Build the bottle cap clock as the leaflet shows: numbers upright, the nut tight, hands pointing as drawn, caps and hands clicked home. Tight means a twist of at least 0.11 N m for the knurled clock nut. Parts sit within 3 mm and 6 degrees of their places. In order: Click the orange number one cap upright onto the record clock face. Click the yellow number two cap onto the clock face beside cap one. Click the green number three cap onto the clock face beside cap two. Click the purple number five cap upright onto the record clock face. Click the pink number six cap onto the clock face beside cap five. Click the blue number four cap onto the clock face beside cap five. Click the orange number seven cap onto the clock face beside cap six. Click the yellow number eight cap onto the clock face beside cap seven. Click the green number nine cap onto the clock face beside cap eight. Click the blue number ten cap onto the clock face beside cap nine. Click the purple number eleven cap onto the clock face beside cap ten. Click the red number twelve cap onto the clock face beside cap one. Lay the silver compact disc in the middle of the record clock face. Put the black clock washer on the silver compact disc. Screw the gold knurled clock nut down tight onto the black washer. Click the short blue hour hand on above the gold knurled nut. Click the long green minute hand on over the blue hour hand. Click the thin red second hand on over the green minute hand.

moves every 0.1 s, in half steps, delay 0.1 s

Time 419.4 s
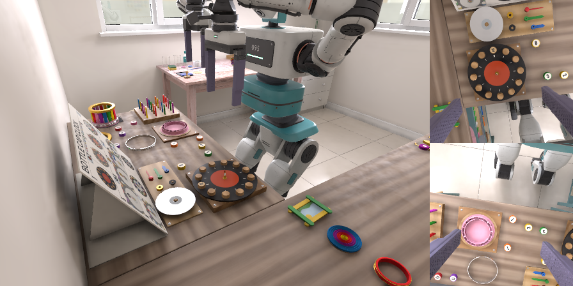C529 R479554510500600500551500414128e465498583 L504558421500600500449500586128e577503405

hold
B501500505
B502500518
B503500535
R501500496 L503500497 B505500550
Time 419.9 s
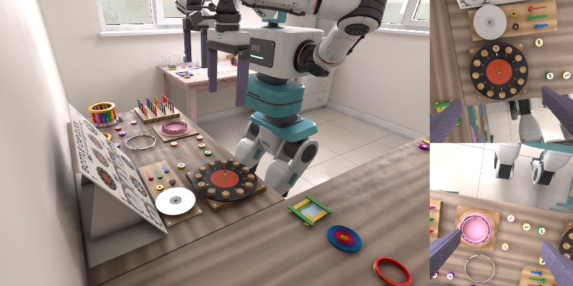C529 R480554505500600500555500417128e462498577 L510558417500600500445500583128e583503405

B506500561
B507501565
B507501564
B506500558
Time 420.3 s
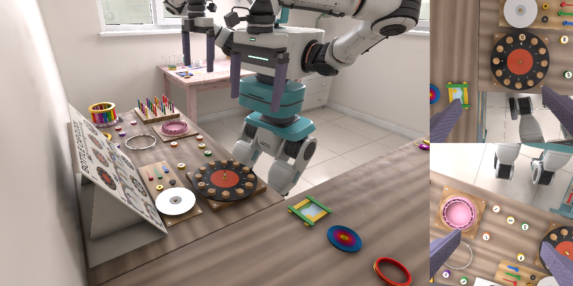C529 R484554486500600500570500429128e452498554 L530558406500600500430500571128e605503408

B505500548
L499500502 B503500533
B501500515
R499500504 L497500501
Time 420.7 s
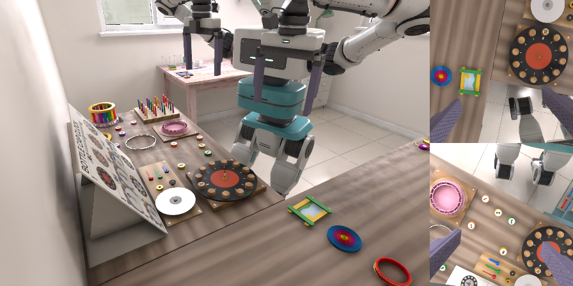C529 R488554476500600500577500437128e449498540 L542558401500600500423499563128e616503412

hold
hold
R501500498
hold
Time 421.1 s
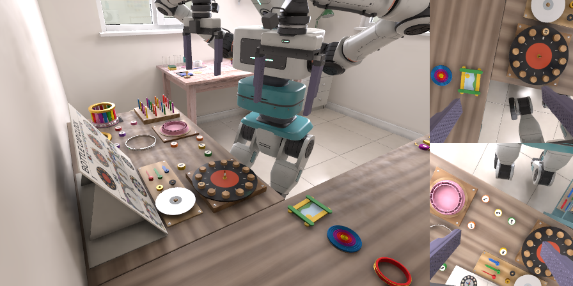C529 R487554477500600500577500436128e449498541 L542558402500600500423500564128e615503412

hold
R499518502500502500495 L501490492
R498542506500506500481 L500484478500498500500
R496576509500510500500 L499486452500494500500
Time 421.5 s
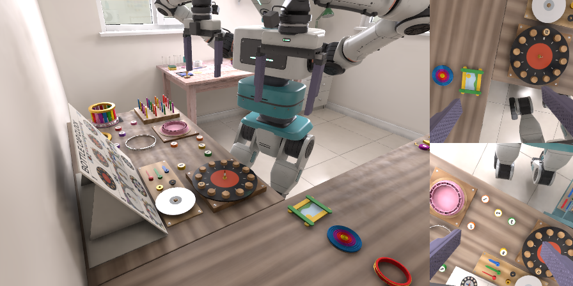C529 R487556477500600500576500435128e449498541 L542557400500600500423500563128e615503412

R496602516500514500466e480532507 L499492425500492500500
R495620518500516500500e478536507 L500500412500492500500
R495624519500516500483e477542504 L500506416498492499500
R494626521500516500500e477548500 L501512441498494499500
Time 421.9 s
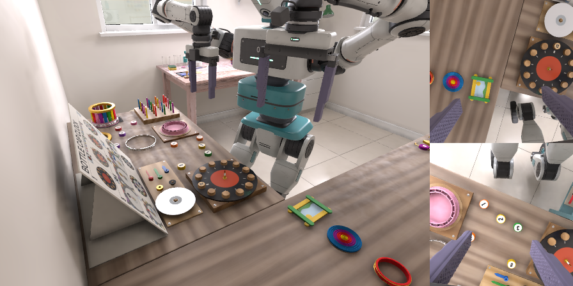C529 R486580481500600500569500428083e444505542 L542556384500600501419499559128e611504410

R493624523500516500484e480548497 L501516468
R492622527500516500500e482550497 L501512487
R490620531498516499486e481556504
R489608541498516499500e481554516
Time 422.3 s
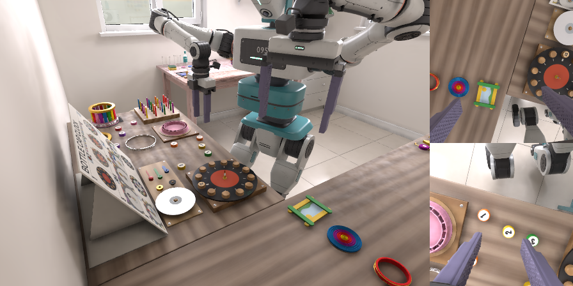C529 R484610487500600500558500419049e439519542 L542558378500600500418500557128e609506409

R487588551500514500495e483546528
R486556546500510500500e490532532
R489530534500508500500 L500500500500498500500
R495512519
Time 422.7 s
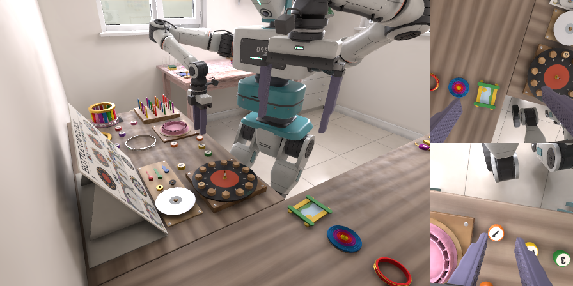C529 R482624496500600500551500414044e436527548 L542558378500600500418500557128e609506409

hold
hold
hold
R498518499499500502500
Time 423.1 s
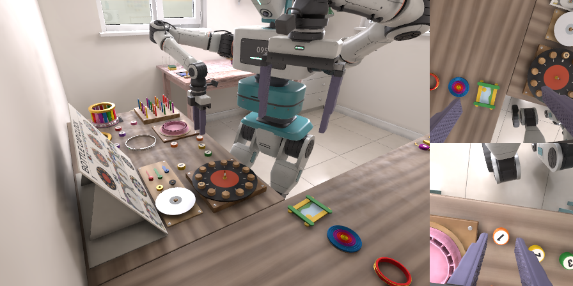C529 R482625497500600500551500414044e436527549 L542558378500600500417500556128e609506409

R498536499
R500542500
R500538500
R500524500e496520499
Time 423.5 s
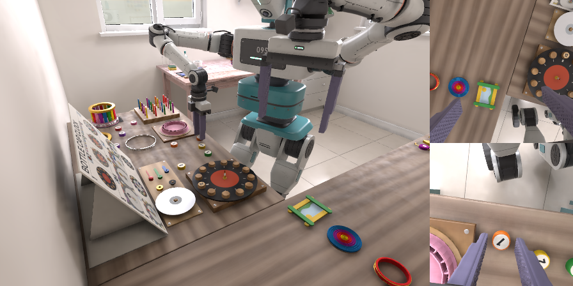C529 R482633497500600500551500414044e435532546 L542558378500600500417500557128e609506409

R500508500
hold
R500500500500498500474
hold
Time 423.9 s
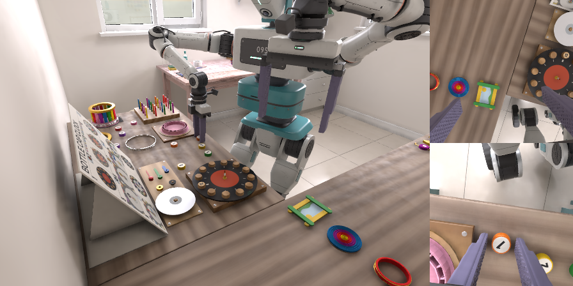C529 R482634497500600500551500414044e435533546 L542558378500600500418500557128e609505409

R500500500500500500500
hold
hold
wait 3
R500482500500498500500
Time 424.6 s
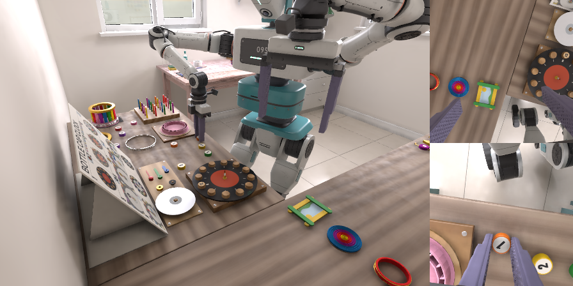C529 R481634497500600500551500414028e435533546 L542558378500600500417500556128e609505409

R500462494500496500500
R503444465500486500500
R505440431500478500500
R506456401500474500500
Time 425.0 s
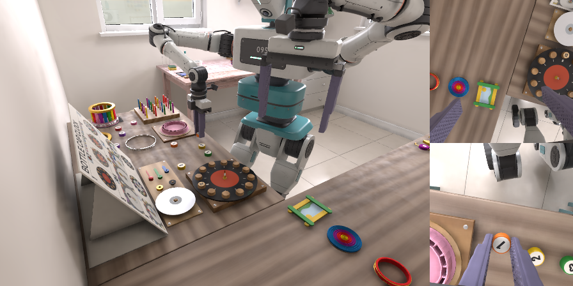C529 R482627494500600499555500417028e436529546 L542558378500600500417500557128e609505409

R505478382500472500500
R508492374500472500500
R508498374498472499500e539506404
R506502374497470501500
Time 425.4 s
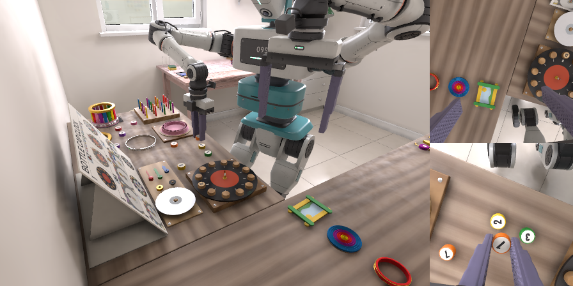C529 R483620470500600501571501430028e441527526 L542558378500600500417500556128e609505409

R506502374497470501500
R506500374497472501500
R504500373497472501500
R504502377497472501500
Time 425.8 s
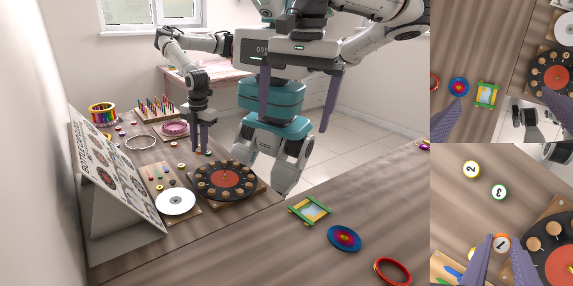C529 R485620443500600501585500447028e452531506 L542558378500600500417500557128e609505409

R505506388497476501500
R500512421497482501500
R498518454497488501500
R495514481
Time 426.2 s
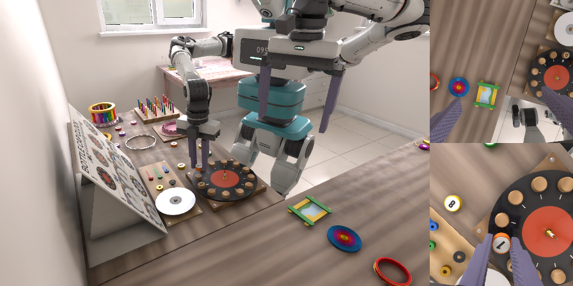C529 R487621419501600501593500464028e470539490 L542558378500600500417500557128e609505409

R496506494
R498502499499500502500
hold
hold
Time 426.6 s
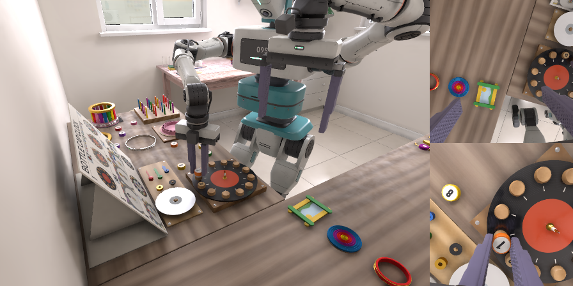C529 R486623417500600500594500466028e471540489 L542558378500600500418500557128e609505409

R497508501
R497518501
R497522501
R500520500500500500510
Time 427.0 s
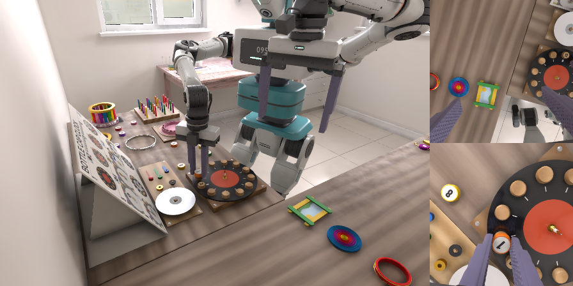C529 R486625417500600500594500466028e471542489 L542558378500600500417500557128e609506409

R500512500500500500506
hold
hold
hold
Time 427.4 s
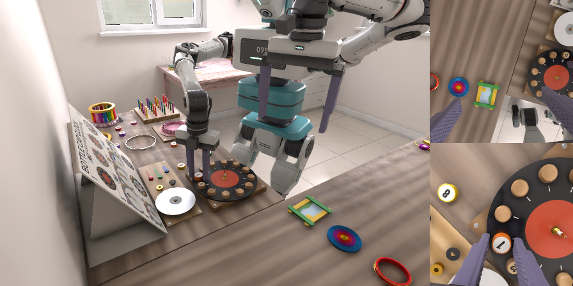C529 R486627417500600500594500466038e471543489 L542558378500600500417500557128e609505409

hold
R500498500
R500488500
R500478500
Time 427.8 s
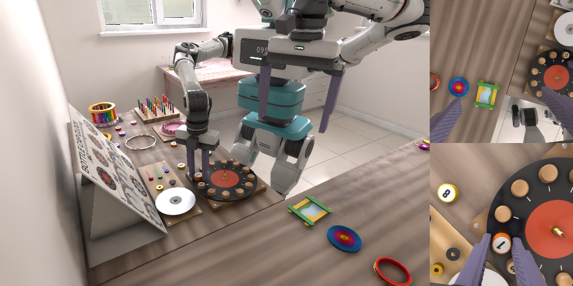C529 R486627417500600500594500466034e471542489 L542558378500600500417500557128e609505409

R502480501
R501490503
R499496502
hold
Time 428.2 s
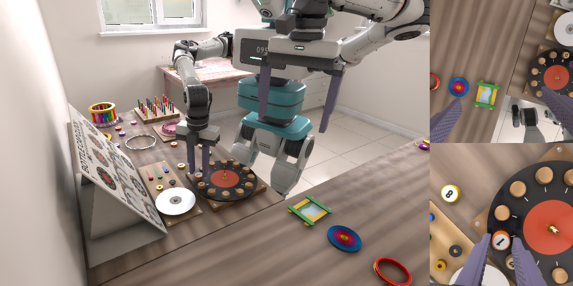C529 R486624418500600500594500466034e470540489 L542558378500600500417500557128e609505409

R500500500500500500482
hold
hold
hold
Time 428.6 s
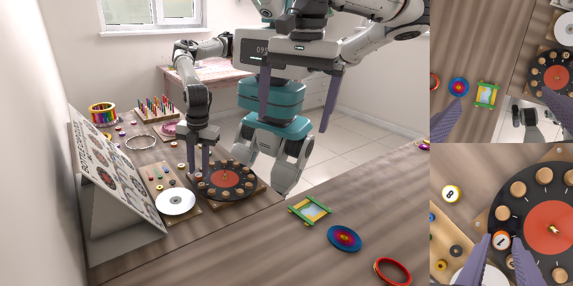C529 R486623418500600500594500466018e470540490 L542558378500600500417500557128e609505409

R500502500
R500506500
R500512500
R500518500
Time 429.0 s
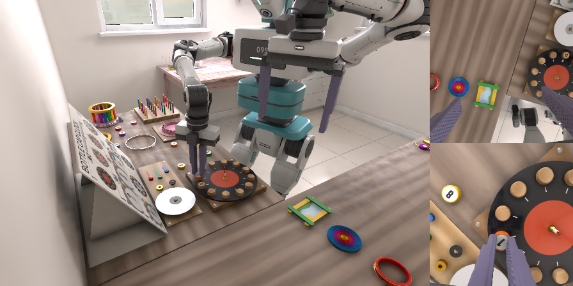C529 R486624418500600500594500466016e470541489 L542558378500600500417500557128e609505409

R500524500
R500532500
R500536500
R500536500
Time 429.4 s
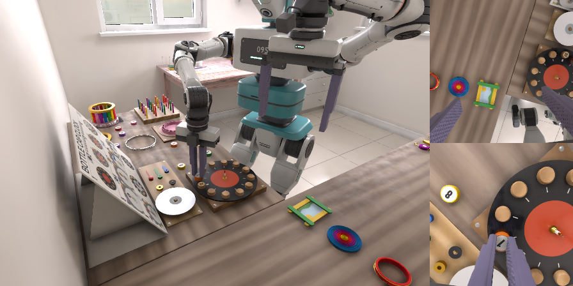C529 R486625418499600499594500466016e471542489 L542558379500600500418500557128e609505409

hold
hold
R500522500
R500506500
R500490500500502500500
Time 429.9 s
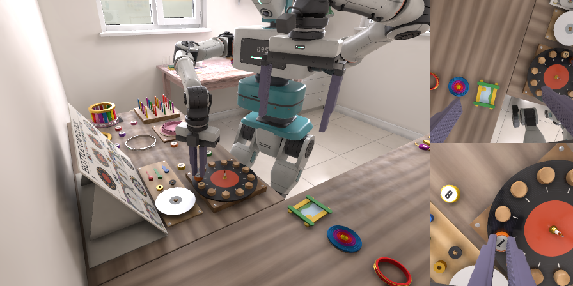C529 R486625418500600500594500466016e470541489 L542558378500600500417500556128e609506409

R502476507500510500504
R500470539500534500500e463460529
R498478577500560500510
R496490604498576499500
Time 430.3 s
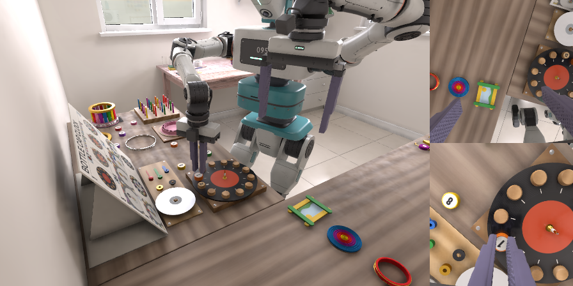C529 R486620423499600500586501450026e463534495 L542558378500600500417500557128e609506409

R498496617500584500506
R497500623501588498500
R500500622501590498505
R500502622501590498500
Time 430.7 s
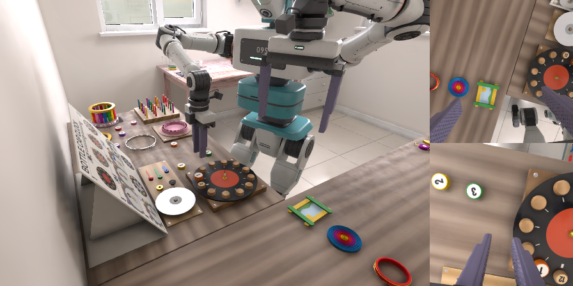C529 R485620448499600499540499408037e449526513 L542558378500600500417500556128e609506409

R498502621503588499505e461472579
R498510611503582499500e468480571
R498518594501572498500e477492560
R500526562501552498500
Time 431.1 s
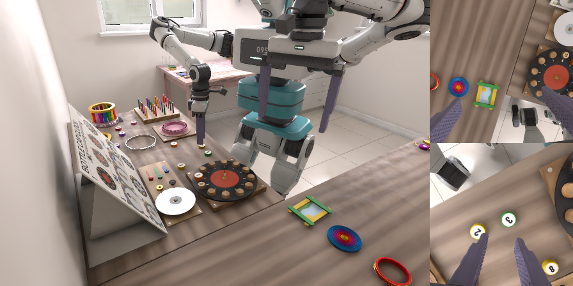C529 R485621473499600499478499402042e442522528 L542558378500600500418500557128e609505409

R499526530503532499500
R501518509503516499500
hold
hold
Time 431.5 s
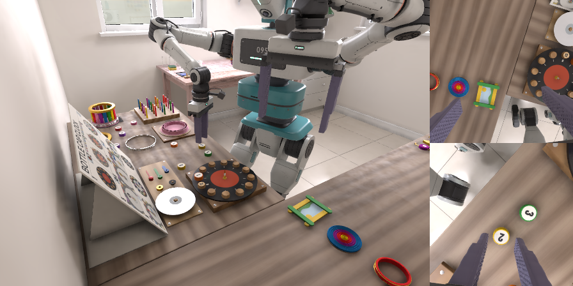C529 R485625479500600500457500410042e441524530 L542558378500600500417500556128e609506409

hold
R500516500
R500532500
R500538500
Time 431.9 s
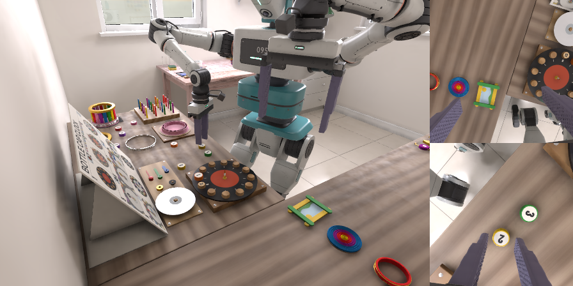C529 R485629479500600500458500409042e441526529 L542558378500600500417500557128e609506409

R500536500
R500522500
hold
hold
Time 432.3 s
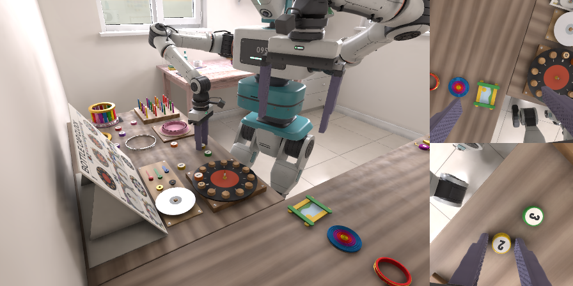C529 R485634479500600500458500409042e441529527 L542558378500600500418500557128e609506409

R500500500499500502476
hold
hold
hold
hold
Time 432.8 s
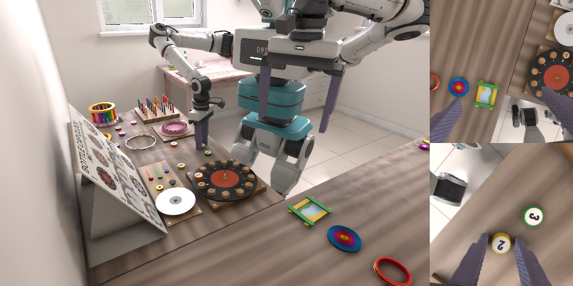C529 R485634479499600500458499409029e441529527 L542558378500600500417500557128e609506409

hold
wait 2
R500484500503496499500
R500464494503488499500
R502446467500468500500
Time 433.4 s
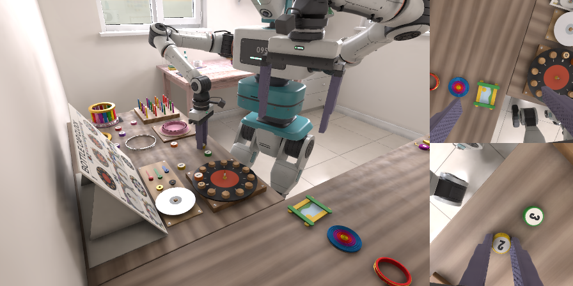C529 R485632479500600500459500409028e441528527 L542558378500600500417500557128e609506409

R505438436500448500500
R506454406500434500500e530482443
R508476385500430500500
R510492375500428500500
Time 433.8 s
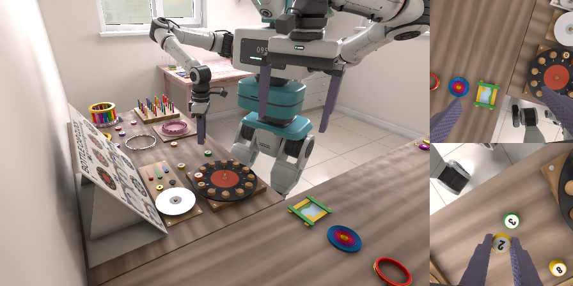C529 R486620463500600501499501400028e447524516 L542558378500600500417500557128e609505409

R510500375498428499500
R509502381497430501500
R507504393497438501500
R503512424497454501500
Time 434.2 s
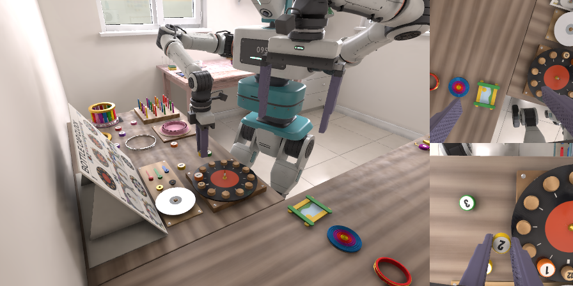C529 R488620437500600501550501413028e459532499 L542558378500600500417500557128e609505409

R499518457497470501500
R498512482497486501500
hold
hold
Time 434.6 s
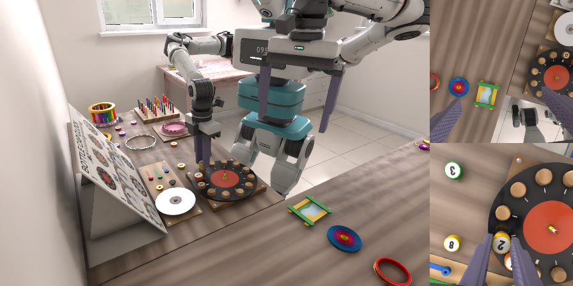C529 R489622428500600500565500424028e462535496 L542558378500600500418500557128e609505409

R497502501
hold
hold
hold
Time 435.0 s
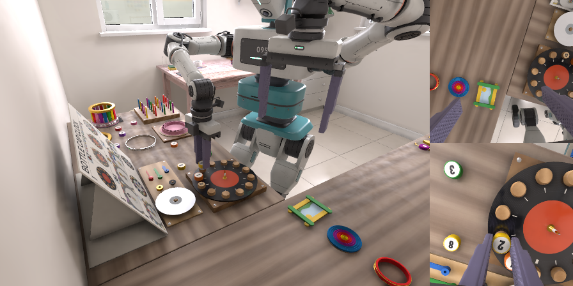C529 R489623428500600500565500424028e462535496 L542558378500600500417500557128e609505409

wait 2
R499510502
R500518500
R498522499
R500520500500500500510
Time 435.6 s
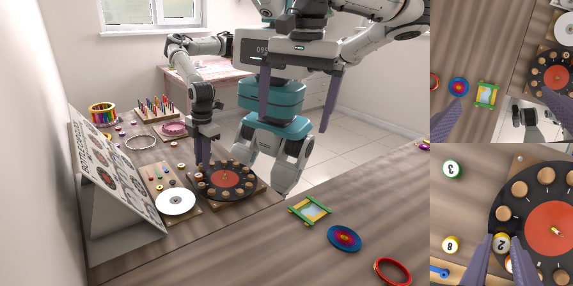C529 R488626429500600500565500424028e462537495 L542558378500600500417500557128e609505409

R500512500500500500506
hold
hold
hold
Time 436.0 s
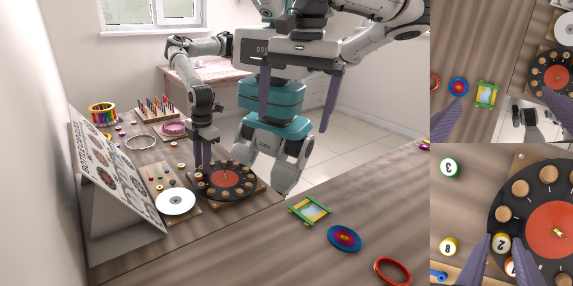C529 R488627429500600500565500424034e462537495 L542558378500600500417500557128e609505409

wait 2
R500488500
R500478500
R500482500
R500490500
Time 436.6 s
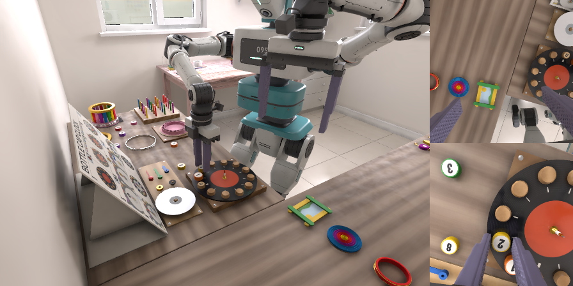C529 R489624429500600500565500424034e462536496 L542558378500600500417500557128e609505409

hold
hold
R500502500500500500482
hold
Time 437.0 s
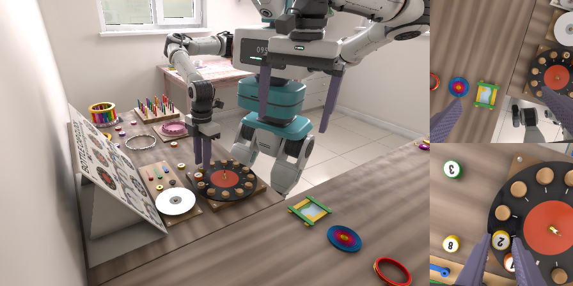C529 R489624429500600500565500424034e462535496 L542558378500600500417500557128e609505409

hold
hold
hold
hold
